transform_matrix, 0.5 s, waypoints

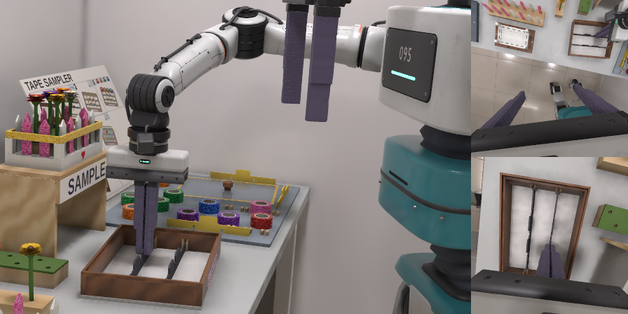R 524 -116 38, 0 0 -100, 97 -23 0, 2. L 345 188 336, 0 0 -100, 0 -100 0, 128. Camera 557 1064 458, -15 -97 -21, -99 14 6
right matrix: 0.233 0.973 0.000 0.524 0.973 -0.233 0.001 -0.116 0.001 0.000 -1.000 0.038; gripper: 0.002
left matrix: 1.000 0.002 0.000 0.345 0.002 -1.000 -0.001 0.188 0.000 0.001 -1.000 0.336; gripper: 0.128

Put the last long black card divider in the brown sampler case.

right matrix: 0.232 0.973 0.001 0.524 0.973 -0.232 0.000 -0.116 0.000 0.001 -1.000 0.035; gripper: 0.013
